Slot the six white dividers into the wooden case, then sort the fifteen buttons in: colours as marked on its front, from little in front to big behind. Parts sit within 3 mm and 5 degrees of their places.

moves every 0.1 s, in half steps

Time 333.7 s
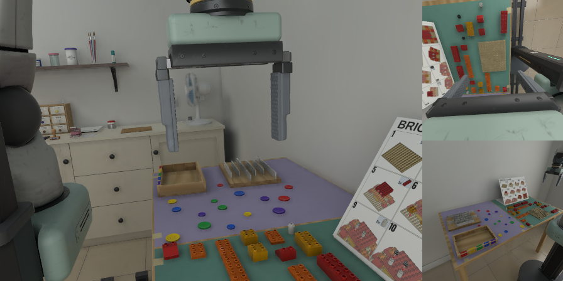C512 R502518327500600500402500479110e431418366

hold
B504500500
B515500500
B529500500
B542500500
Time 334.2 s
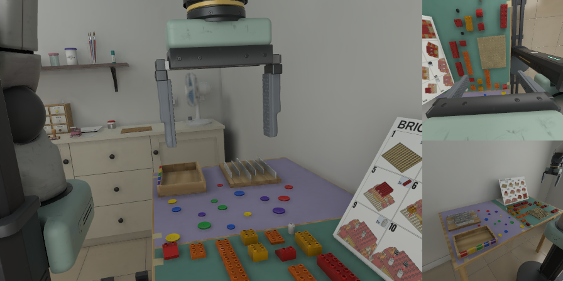C512 R500518335500600500402500479110e430418372

B551499500
B557499500
B560500501
B558500501
B551499500
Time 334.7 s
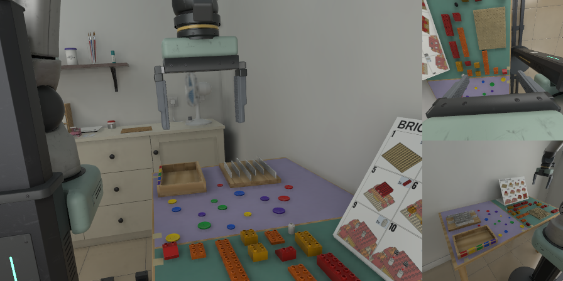C512 R494518366500600500402500479110e423418402

B541499500
B529500500
B516500500
hold
hold
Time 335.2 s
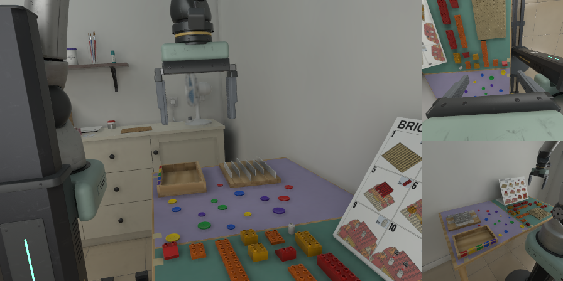C512 R491518377500600500402500479110e421418416

hold
hold
hold
hold
R504506517
R509512535
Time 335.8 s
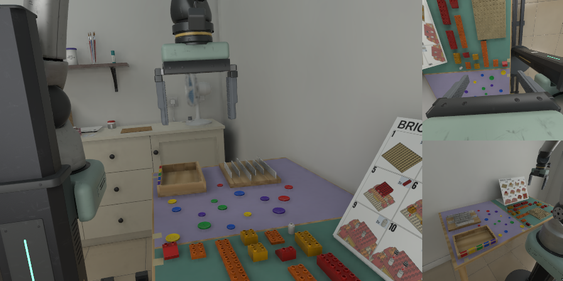C512 R492518378500600500402500479110e421418416

R514520561
R518526582500502500500
R523530597
R524532602500502500500
R524532602500502500500
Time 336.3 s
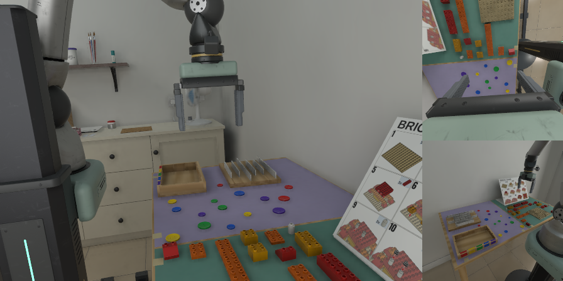C512 R497525400500600500402500480110e423418421

R522534603
R522534603502502499500
R524532602502502499460
R524532602500502500460
R524534602500502500460
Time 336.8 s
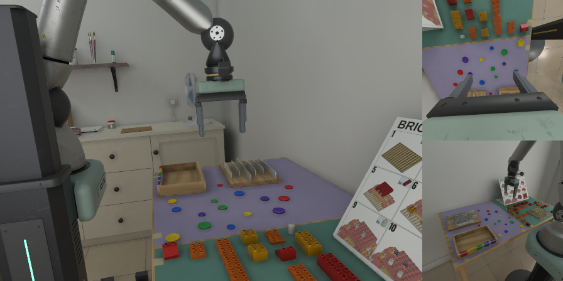C512 R503534428500600500402500482077e431421428

R522534603502502499460
R524532602502502499460
R525532603500502500476
R525534603
R522534603502502499500
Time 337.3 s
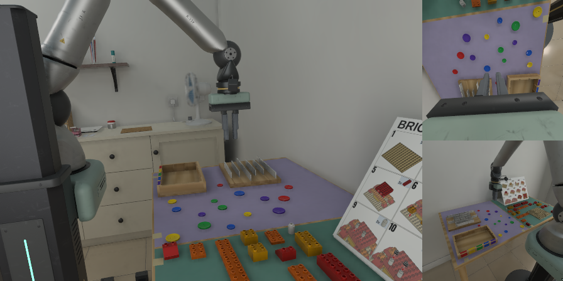C512 R510544457500600499401500484014e442428440

R522532603502502499500
R524532602e537538545
R524534602500502500500
R524532602
R522532603502502499500
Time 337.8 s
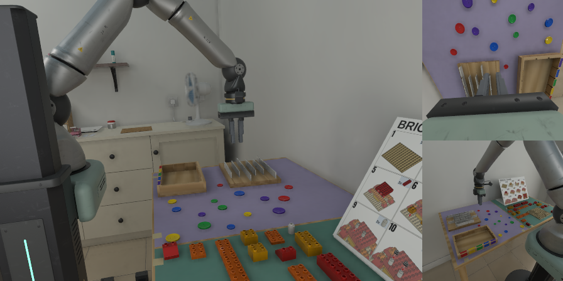C512 R516553485500600500401500486014e452439454

R524534602
R524534602
R521538594500502500500
R519544583
R516558564
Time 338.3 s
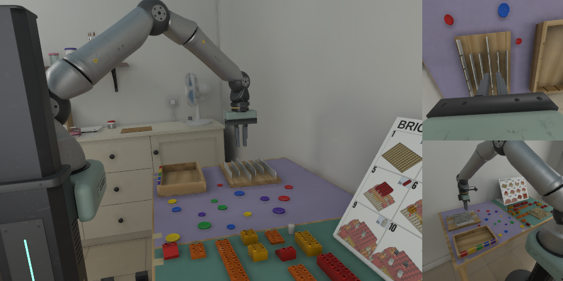C512 R522563511499600500401499487014e459455470

R511566546
R505556523
R503538508
R500520500
hold
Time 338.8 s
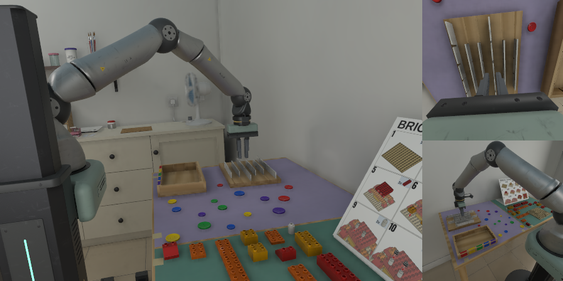C512 R524576518500600500401500487014e463465475

hold
hold
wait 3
R501500497
hold
hold
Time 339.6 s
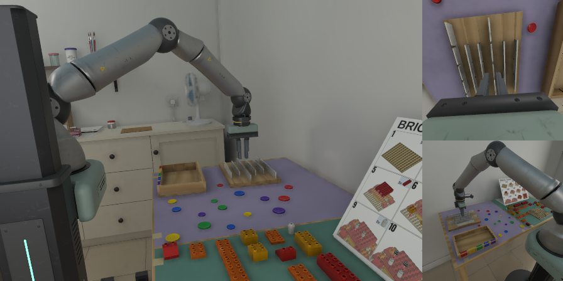C512 R524576517500600500401500487014e463465475

hold
R498512501
R497524499
R497536499
R499538498
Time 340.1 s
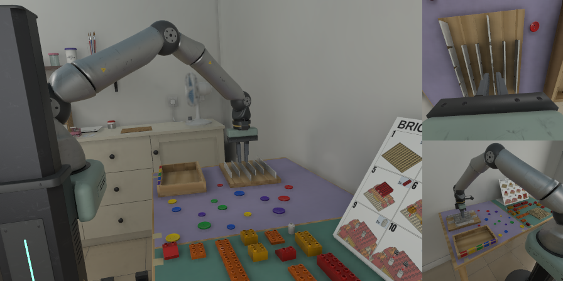C512 R523580517500600500401500487014e464468476

R499534498
R499526498
R500514500
hold
hold
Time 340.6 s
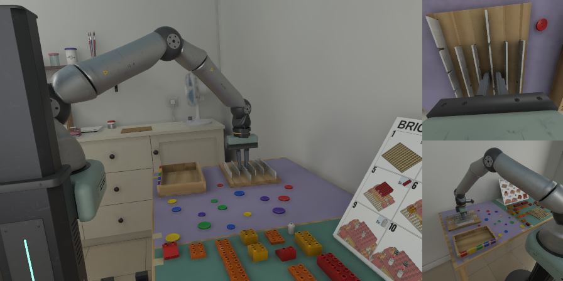C512 R523586517500600500401500487014e465471476

R500500500500500500485
hold
hold
hold
R500498500
R500486500
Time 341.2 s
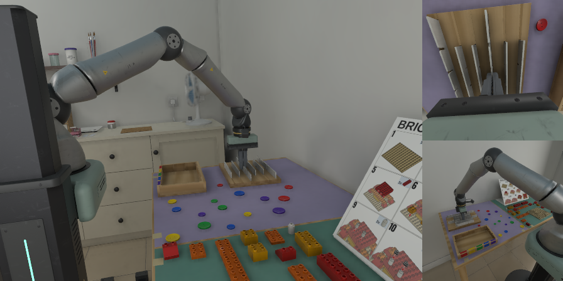C512 R523586517500600500401500487002e465471476

R498470501
R492450498
R481440496
R450452490
R417474483
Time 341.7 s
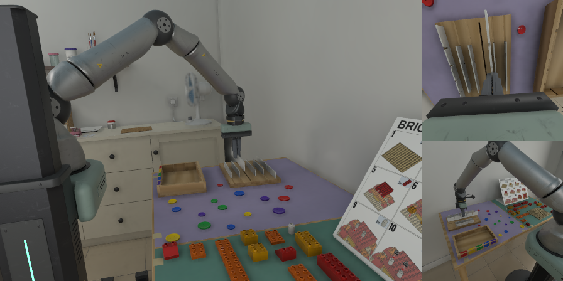C512 R515574515500600500401500487002e460460474

R399490481500498500500
R394496481
R396500480
R396500480
R396500480
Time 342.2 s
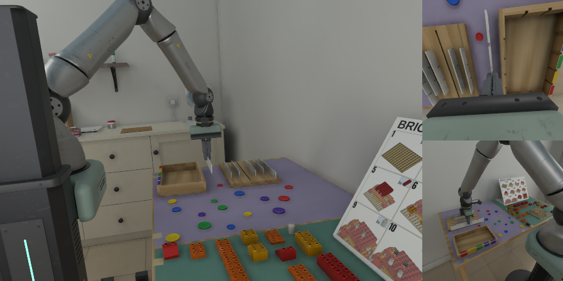C512 R487573510500600500401501486002e446444472

R396498480
R399498481498498501500
R404500482
R421504485
R439508487
